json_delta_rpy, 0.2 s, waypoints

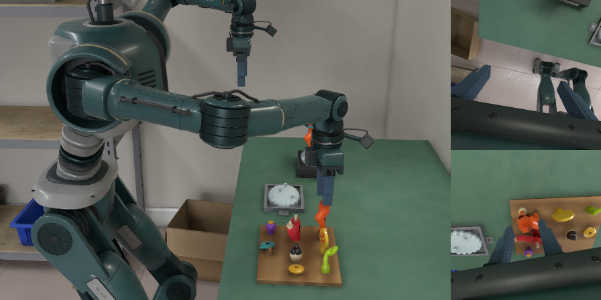R 532 -143 111, 0 0 -100, 17 -99 0, 40. L 325 343 252, 0 0 -100, 0 -100 0, 110. Base. Camera 413 -1366 702, -8 93 -37, 100 8 -1

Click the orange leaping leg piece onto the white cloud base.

{"right": {"position": {"x": 0.0, "y": 0.0, "z": -14.0}, "rotation": {"roll": -0.3, "pitch": -0.2, "yaw": -0.3}}, "left": {"position": {"x": 0.1, "y": -0.1, "z": 0.1}}, "base": {"forward": 0.2, "left": 0.2, "turn_left": 0.0}}
